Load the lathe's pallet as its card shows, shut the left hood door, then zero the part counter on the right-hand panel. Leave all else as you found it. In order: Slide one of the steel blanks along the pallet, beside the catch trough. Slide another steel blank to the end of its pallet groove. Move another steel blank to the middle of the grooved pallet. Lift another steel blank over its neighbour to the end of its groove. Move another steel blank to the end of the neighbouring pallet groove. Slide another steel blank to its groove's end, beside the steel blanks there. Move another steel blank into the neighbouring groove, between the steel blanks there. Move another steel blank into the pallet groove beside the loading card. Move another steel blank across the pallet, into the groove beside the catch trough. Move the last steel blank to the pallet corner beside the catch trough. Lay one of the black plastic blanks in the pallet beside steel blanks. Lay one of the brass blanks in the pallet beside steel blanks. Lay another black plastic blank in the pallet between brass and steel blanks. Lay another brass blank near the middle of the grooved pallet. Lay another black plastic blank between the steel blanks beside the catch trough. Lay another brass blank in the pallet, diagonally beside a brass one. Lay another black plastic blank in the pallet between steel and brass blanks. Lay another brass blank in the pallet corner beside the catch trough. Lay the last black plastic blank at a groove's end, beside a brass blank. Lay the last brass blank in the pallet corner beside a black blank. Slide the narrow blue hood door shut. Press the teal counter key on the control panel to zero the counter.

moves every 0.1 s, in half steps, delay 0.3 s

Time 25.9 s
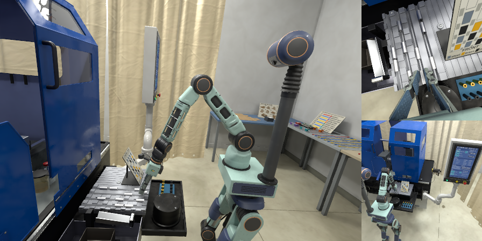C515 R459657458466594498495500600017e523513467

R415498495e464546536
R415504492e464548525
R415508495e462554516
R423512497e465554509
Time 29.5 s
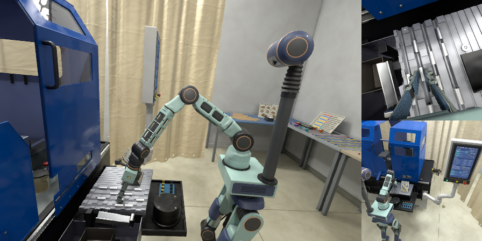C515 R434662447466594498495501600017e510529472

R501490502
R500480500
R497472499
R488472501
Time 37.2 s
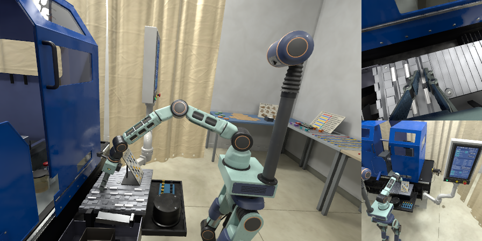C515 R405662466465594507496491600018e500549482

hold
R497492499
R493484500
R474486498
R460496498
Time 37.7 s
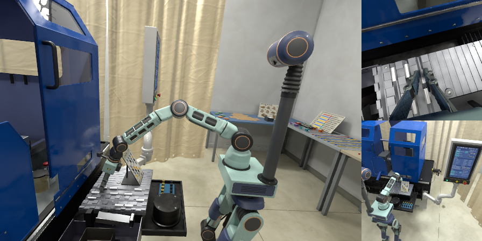C515 R405662466465594507496491600017e500549482

R470506499
R487508499
R497504499
hold
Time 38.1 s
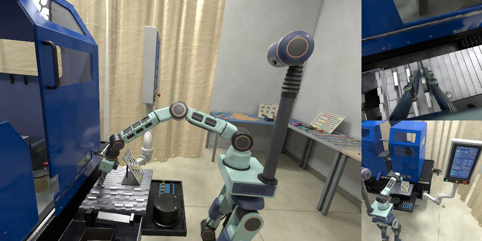C515 R399660466466594507496491600017e499555481

hold
hold
R499502498
R499506498500498500513
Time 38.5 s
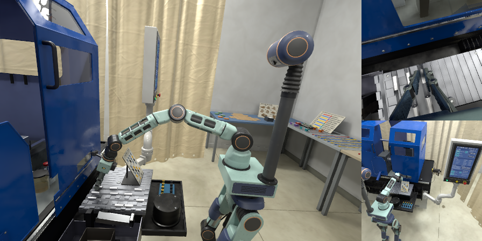C515 R398661466465594507496491600017e498555480

hold
R500502500
hold
R500502500
R502494499
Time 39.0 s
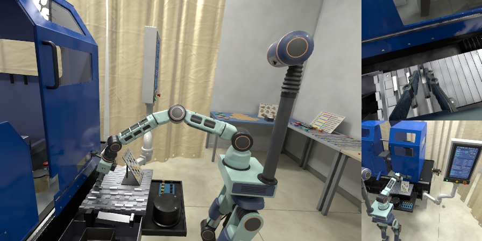C515 R398662466465594507495491599030e498556481

R510484500
R540480502
R571484505
R587496507
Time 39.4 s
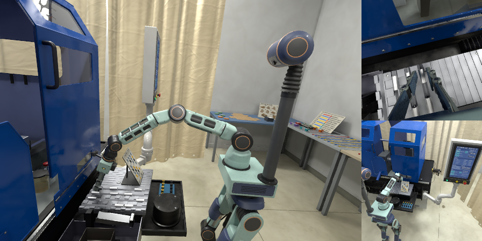C515 R399661466465594506495491599030e499554481

R582510507e527442508
R553516503e513474505
R521514503e503496501
R503508498
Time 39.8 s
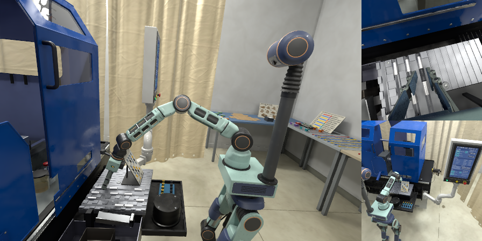C515 R414659467464593506495491599030e505538482

hold
hold
hold
R498506501499500498495
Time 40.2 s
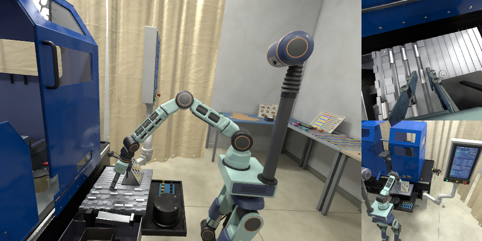C515 R419661467465593506495491599030e506537482

R497508499499502498500
R497506499
hold
R500504500500500500475
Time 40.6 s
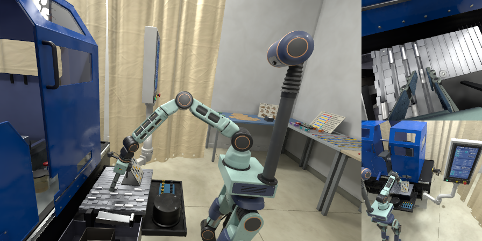C515 R418662467466594506495492600025e505538483

hold
hold
hold
hold
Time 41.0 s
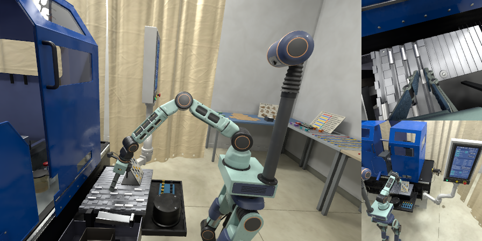C515 R418662467466594506496492600017e505538483

hold
R500500500
R500492500
R500482500
R497474499
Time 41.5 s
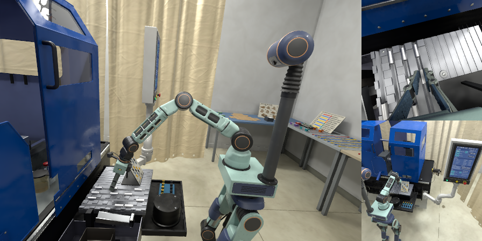C515 R418662467466594506496492600017e505538483

R494472494
R484478480496500501500
R473488463490500500500
R468500456489500498500
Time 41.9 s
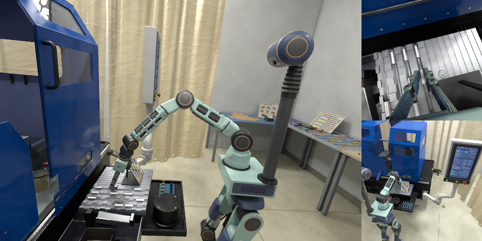C515 R418658466466594506496492600017e506536483

R468510459490500500500
R479524473494500502500
R492530488
R499520498
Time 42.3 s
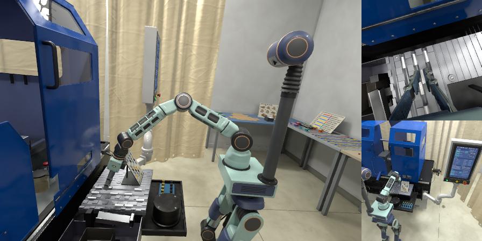C515 R411657458467594500496499600017e503542483

R500506500
hold
hold
R501502502
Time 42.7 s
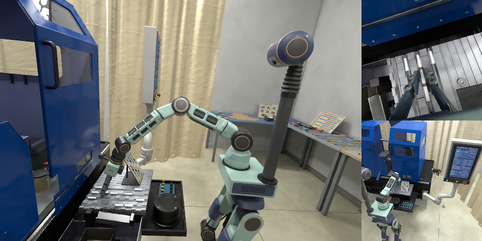C515 R410662456466594499496500600017e502545482

R503504501498498501513
hold
hold
hold
hold
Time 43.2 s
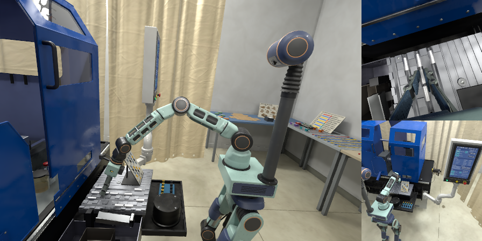C515 R411662457466594498495501600024e502545483

R502492499
R510482500
R536480503
R563486503
R574492506
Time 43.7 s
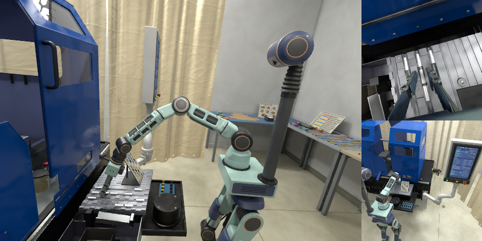C515 R411661456466594498495501600030e503543483

R575498505e529448493
R575506505502500499500e525456488
R573514504
R544516501
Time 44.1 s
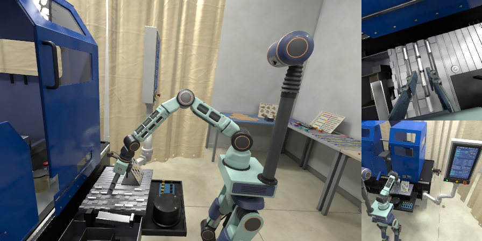C515 R424658457465594498495501600030e509531482

R514514500
R503510501
hold
hold
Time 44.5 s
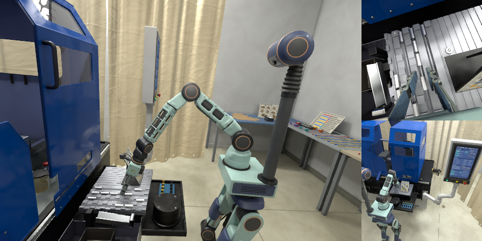C515 R437661458465594498495500600030e512526478

hold
R500504500500502500495
R499506498500502500470
hold
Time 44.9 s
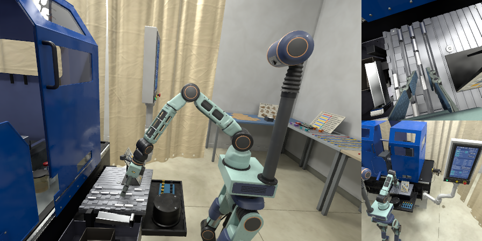C515 R437661458466594498495500600030e512526478

hold
hold
R500498500
R500490500
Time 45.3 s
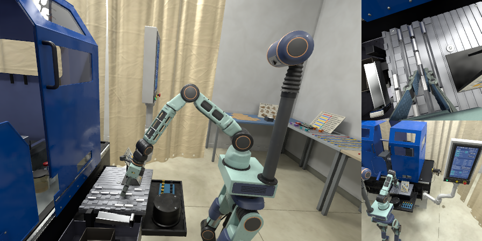C515 R437662457466594498495500600017e511527477

R500480500
R499474503
R494474509502500499500
R473486535509500499500
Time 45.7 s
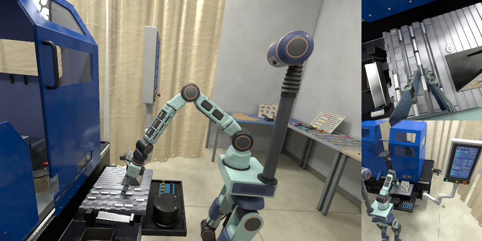C515 R437660457465594498495500600017e512526478

R457502561516500499500
R465520548513500501500
R486530519
R498520501
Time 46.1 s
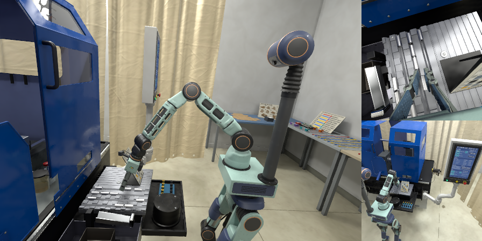C515 R431657465466594504495494600017e512527481

hold
hold
hold
R501502502
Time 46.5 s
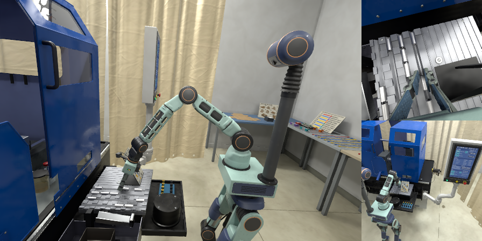C515 R430661467465594507496491600017e510530479

R501504502500498500513
hold
R502502499
hold
R500500500
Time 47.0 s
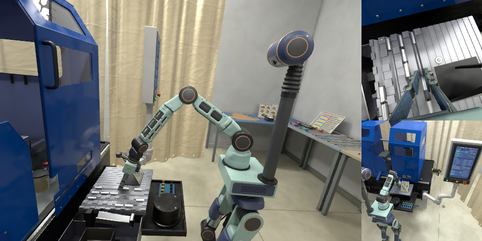C515 R430662467465594506495491599022e510530479

R503492501
R510484500
R544480501
R578484505
